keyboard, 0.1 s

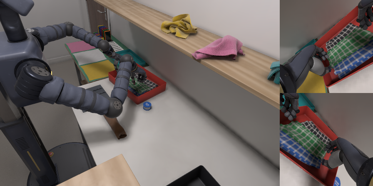R -11 687 991, -2 100 -3, 67 3 74, 30, tips 15 24 124, 21 70 125, 4 70 125, -13 70 121, -27 72 110. L -135 685 1140, -3 100 -2, -82 -4 -57, 31, tips 15 -24 124, 21 -70 125, 4 -70 125, -12 -71 121, -27 -73 109. Base. Camera 1588, 1 62 78, 100 -1 0

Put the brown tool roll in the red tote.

R> a2 r3 s1 i1 l1 x1 L> a2 r4 s2 l1 x1
